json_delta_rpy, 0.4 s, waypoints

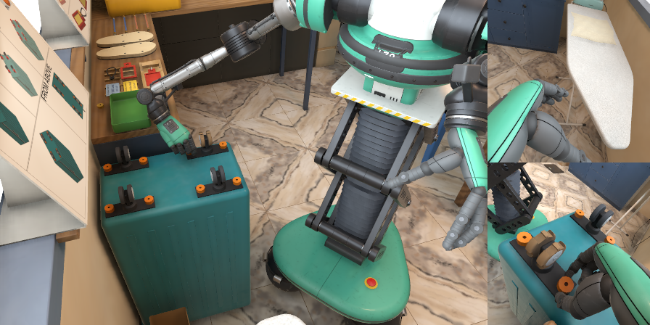R 289 -503 732, -25 5 -97, 21 98 -1, 14, tips 17 27 124, 15 67 125, 7 44 70, -9 39 61, -21 39 55. L 483 211 1109, 59 -40 -70, -36 -91 21, 96, tips 15 12 123, 21 -106 124, 4 -106 125, -13 -107 122, -28 -104 102. Base. Camera 944 232 1568, -58 -45 -68, -60 80 -2

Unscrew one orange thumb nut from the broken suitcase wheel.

{"right": {"position": {"x": 1.2, "y": 0.8, "z": -1.3}, "rotation": {"roll": 0.0, "pitch": -0.4, "yaw": -57.5}, "grip": 0.17, "thumb": {"thumb_x": 0.0, "thumb_y": -1.8, "thumb_z": 0.0}, "index": {"index_x": -0.3, "index_y": 0.6, "index_z": 0.0}, "middle": {"middle_x": 0.0, "middle_y": -0.5, "middle_z": 3.5}, "ring": {"ring_x": -0.5, "ring_y": 0.5, "ring_z": 3.2}, "little": {"little_x": 0.0, "little_y": 0.0, "little_z": 3.6}}, "left": {"position": {"x": -0.2, "y": 0.2, "z": 0.0}}, "base": {"forward": 0.1, "left": 0.1, "turn_left": 0.0}}
